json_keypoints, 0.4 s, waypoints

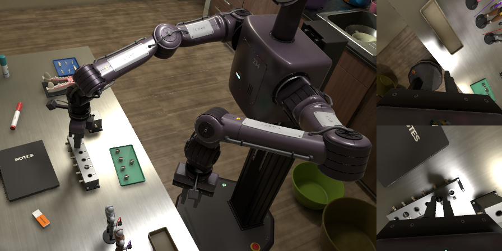R 671 -75 45, 8 2 -100, -27 -96 -4, 15. L 413 302 144, 0 0 -100, 82 -57 0, 25. Camera 746 836 1002, -34 -65 -68, -93 33 15
{"right": {"points": [660.6, -77.1, 164.3, 675.4, -58.0, 45.4, 666.0, -91.5, 44.0]}, "left": {"points": [412.5, 302.3, 263.8, 431.2, 289.6, 143.8, 394.6, 315.3, 143.7]}}

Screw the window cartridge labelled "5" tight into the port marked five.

{"right": {"points": [661.2, -77.2, 163.9, 677.1, -50.3, 45.4, 667.1, -99.0, 43.5]}, "left": {"points": [412.4, 302.4, 263.5, 431.2, 289.7, 143.6, 394.5, 315.4, 143.5]}}
